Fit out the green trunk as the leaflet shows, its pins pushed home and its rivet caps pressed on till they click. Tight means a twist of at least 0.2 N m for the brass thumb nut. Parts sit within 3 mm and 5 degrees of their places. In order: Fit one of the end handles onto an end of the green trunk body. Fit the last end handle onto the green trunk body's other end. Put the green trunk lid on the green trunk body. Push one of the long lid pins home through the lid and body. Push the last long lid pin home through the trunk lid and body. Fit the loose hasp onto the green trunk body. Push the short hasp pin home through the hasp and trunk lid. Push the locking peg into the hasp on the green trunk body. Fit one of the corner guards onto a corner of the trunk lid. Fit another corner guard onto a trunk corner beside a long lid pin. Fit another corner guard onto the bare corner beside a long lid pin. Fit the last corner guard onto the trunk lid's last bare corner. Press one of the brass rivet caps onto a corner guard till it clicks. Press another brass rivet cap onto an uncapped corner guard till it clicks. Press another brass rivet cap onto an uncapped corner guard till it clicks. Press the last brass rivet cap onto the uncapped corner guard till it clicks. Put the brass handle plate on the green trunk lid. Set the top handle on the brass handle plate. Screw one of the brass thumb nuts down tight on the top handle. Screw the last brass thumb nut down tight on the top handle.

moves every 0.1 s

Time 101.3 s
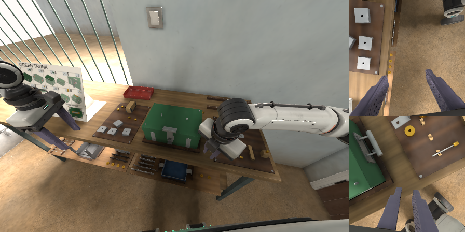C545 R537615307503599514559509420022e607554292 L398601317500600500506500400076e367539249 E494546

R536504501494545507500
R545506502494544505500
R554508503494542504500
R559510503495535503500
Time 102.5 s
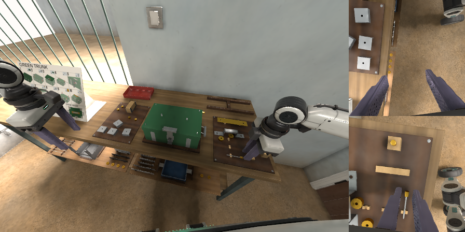C545 R578624309500600500476500403022e632547259 L398601317500600500506500400076e367539249 E494546

hold
R498507500500499500500
R497514500501498500500
R498517500
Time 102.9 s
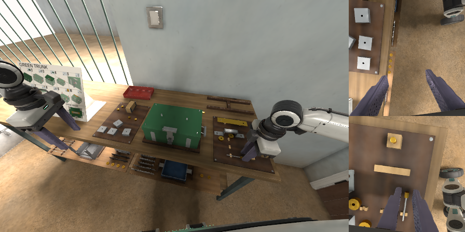C545 R577628309500600500478501402022e632548259 L398601317500600500506500400076e367539249 E494546

R499515500500499501478
R500509500
R500504499500500500500
R500501500
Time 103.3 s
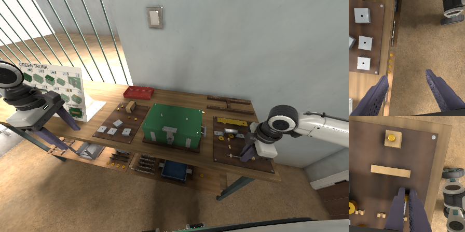C545 R577631309500600500478500402009e632549260 L398601317500600500506500400076e367539249 E494546

hold
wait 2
Re500495502
hold
Re500491503
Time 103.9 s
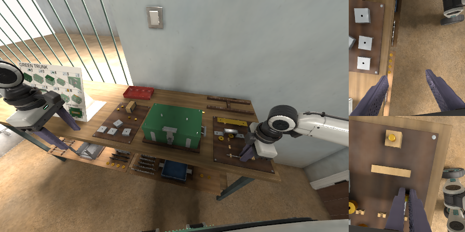C545 R577631310500600501478501402008e632548260 L398601317500600500506500400076e367539249 E494546

Re500488504
hold
Re500491503
Re499488505
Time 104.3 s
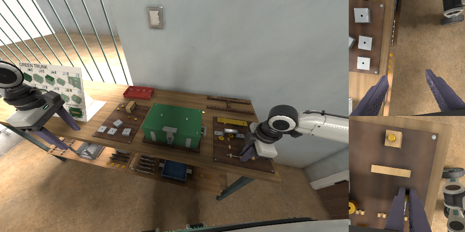C545 R577631309500600500478500402008e632544261 L398601317500600500506500400076e367539249 E494546

R500500500
Re499492504
Re499489505
hold
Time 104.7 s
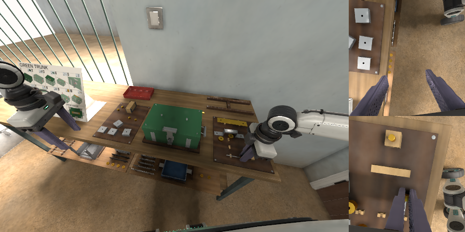C545 R577632309500600500478500402008e631540263 L398601317500600500506500400076e367540249 E494546

R500493500
R500482500
R493470501
R483460503
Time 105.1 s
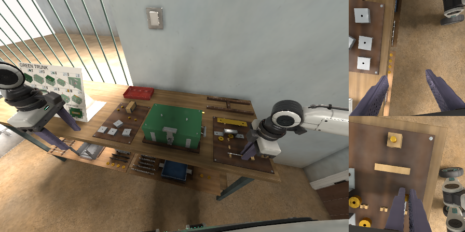C545 R576625310500600501478501402008e632539262 L398601317500600500506500400076e367540249 E494546

R470457506e488476523
R459461508e480471535
R451467511e472475542
R445475511e464476545
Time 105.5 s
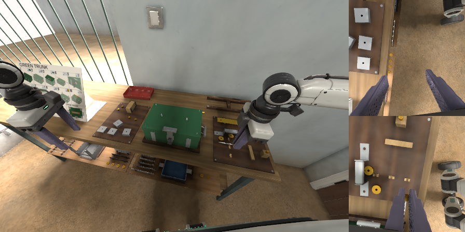C545 R560607313500600501478501402008e624528276 L398601317500600500506500400076e367539249 E494546

R448483510e461465537
R456489508500499501500e456445524
R464492508e454443515
R465494509e452454511
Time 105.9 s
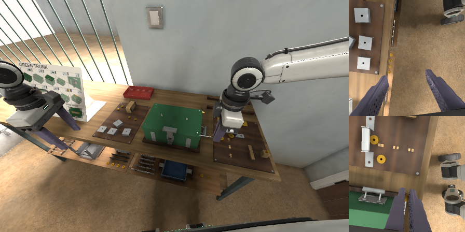C545 R540602317501600500479500402008e604508289 L398601317500600500506500400076e367539249 E494546

R457497510e446466514
R454499512e445478515
R463503510e458490512
R477507506e475499508
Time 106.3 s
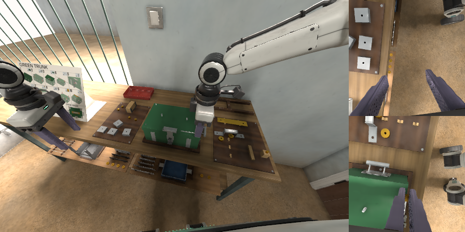C545 R522601322501600500479500402008e582497294 L398601317500600500506500400076e368539249 E494546

R490505503
hold
hold
hold
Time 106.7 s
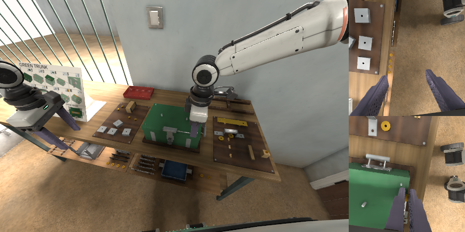C545 R520603322500600500479500402008e579498296 L398601317500600500506500400076e367539249 E494546

R500500500500501500500
hold
hold
hold
R500502501
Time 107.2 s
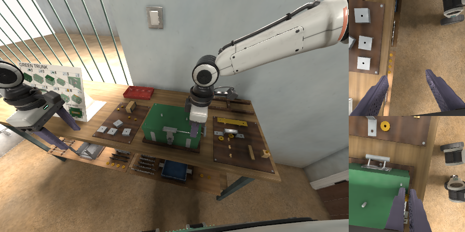C545 R520603322500600500478500402008e579498296 L398601317500600500506500400076e367539249 E494546

R500505501500499500500
R500506501
R499505501
R497502501
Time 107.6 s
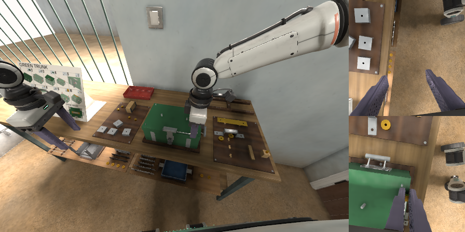C545 R519605323500600500479500402008e579499296 L398601317500600500506500400076e367539249 E494546

R496501501
R495500501
R494500501
R494500502
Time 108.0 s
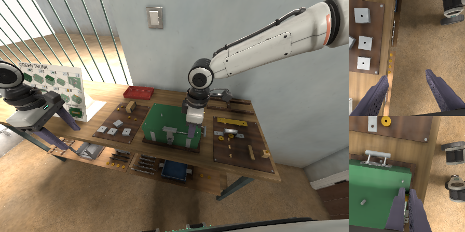C545 R517605323500600500479500402008e577499297 L398601317500600500506500400076e367539249 E494546

R495500502
R495500501
R494500501
R494500501
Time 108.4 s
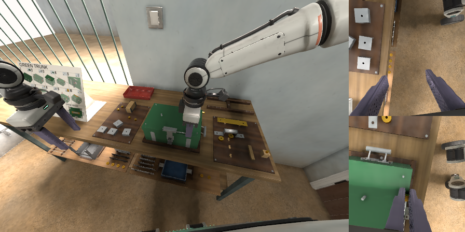C545 R515605324500600500479500402008e575500298 L398601317500600500506500400076e367539249 E494546

R495500501
R495500501e492498500
R494500502
R494500502
